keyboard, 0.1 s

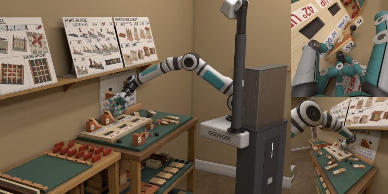R -199 560 2094, -48 62 -62, -80 -1 61, 43, tips 0 -39 146, 110 -35 131, 14 20 146, -14 20 147, 20 6 93. Base. Camera 1473, 0 22 98, 100 0 0

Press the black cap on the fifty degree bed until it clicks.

> d3 r3 w3
